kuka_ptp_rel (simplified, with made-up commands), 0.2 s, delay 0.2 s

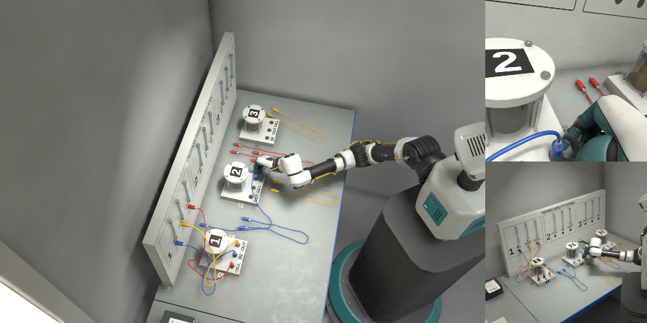R joints 6 37 95 0 -74 95, 470 -532 48, 37 3 -93, 15 -99 2, 0, tips 13 36 125, 16 59 126, 6 44 75, -9 40 66, -21 39 59. Torso joints 312. Base. Camera 907 374 1762, -20 -49 -85, -92 40 -1

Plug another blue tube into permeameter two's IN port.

PTP_REL {A1 0.16, A2 0.54, A3 0.68, A4 0.56, A5 -0.80, A6 -0.05}
GRIP(19.0)
SET_thumb({thumb_x 0.3, thumb_y -2.4, thumb_z -0.2})
SET_index({index_x 0.0, index_y 3.7, index_z -0.3})
